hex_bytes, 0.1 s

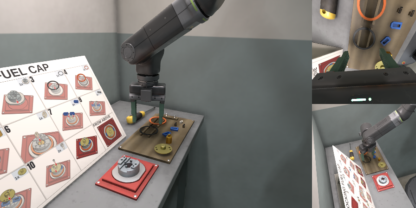R -21 281 600, 0 100 0, 100 0 -10, 76. Base. Camera 344, 1 35 94, 100 -2 0

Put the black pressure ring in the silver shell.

83F80D8697F97EB7A74DF800800800
